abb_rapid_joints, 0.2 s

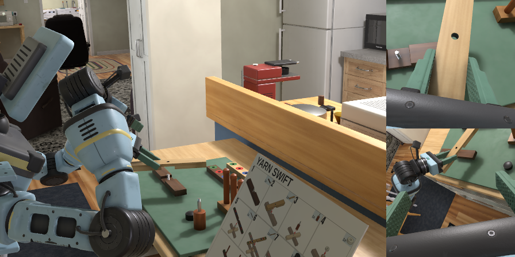R joints 116 56 -21 129 -79 89 59, 397 -198 366, 60 63 -50, 48 -78 -41, 110. L joints 86 24 -42 115 -144 86 31, 603 76 118, 71 -36 -61, -46 -89 -1, 40. Torso joints 346. Base. Camera -16 -1367 682, 45 85 -28, 88 -47 -3
T_ROB_R: MoveAbsJ [116.2,55.9,-20.8,129.0,-79.0,88.5,58.7], vmax, fine, tool0;
T_ROB_R: g_MoveTo 110.0;
T_ROB_L: MoveAbsJ [86.5,24.0,-41.7,115.1,-144.0,86.3,30.9], vmax, fine, tool0;
T_ROB_L: g_MoveTo 39.6;
Set_torso [345.8];
Set_base [0.0,0.0,0.0];

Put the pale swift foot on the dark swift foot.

T_ROB_L: MoveAbsJ [83.6,23.1,-44.6,113.1,-157.4,89.2,41.1], vmax, fine, tool0;
T_ROB_L: g_MoveTo 1.0;
